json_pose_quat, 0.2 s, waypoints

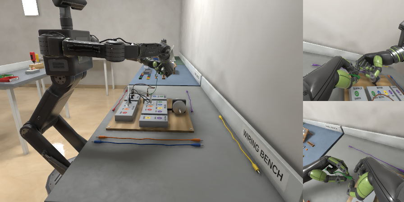R 569 100 177, -49 55 -68, 87 32 -38, 15, tips 18 26 106, 17 68 108, 7 43 74, -10 40 64, -22 40 59. L 557 129 180, 18 -85 -50, -98 -15 -10, 2, tips 15 -38 125, 24 -55 126, 7 -55 125, -10 -43 56, -22 -42 51. Base. Camera 579 -1104 407, -6 94 -33, 100 7 0
{"right": {"position": [0.569, 0.100, 0.177], "rotation": [0.397, -0.581, -0.707, -0.060], "gripper": 0.015, "thumb": [0.018, 0.026, 0.106], "index": [0.017, 0.068, 0.108], "middle": [0.007, 0.043, 0.074], "ring": [-0.010, 0.040, 0.064], "little": [-0.022, 0.040, 0.059]}, "left": {"position": [0.557, 0.129, 0.180], "rotation": [0.291, 0.641, -0.583, 0.405], "gripper": 0.002, "thumb": [0.015, -0.038, 0.125], "index": [0.024, -0.055, 0.126], "middle": [0.007, -0.055, 0.125], "ring": [-0.010, -0.043, 0.056], "little": [-0.022, -0.042, 0.051]}, "base": [0.000, 0.000, 0.000]}

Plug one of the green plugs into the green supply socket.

{"right": {"position": [0.580, 0.079, 0.184], "rotation": [0.386, -0.583, -0.711, -0.072], "middle": [0.007, 0.043, 0.075], "ring": [-0.010, 0.040, 0.066], "little": [-0.021, 0.039, 0.060]}, "left": {"position": [0.558, 0.121, 0.176], "rotation": [0.259, 0.657, -0.602, 0.372], "gripper": 0.000, "thumb": [0.017, -0.059, 0.117], "index": [0.021, -0.044, 0.122], "middle": [0.006, -0.046, 0.121], "ring": [-0.010, -0.044, 0.055], "little": [-0.021, -0.042, 0.051]}}
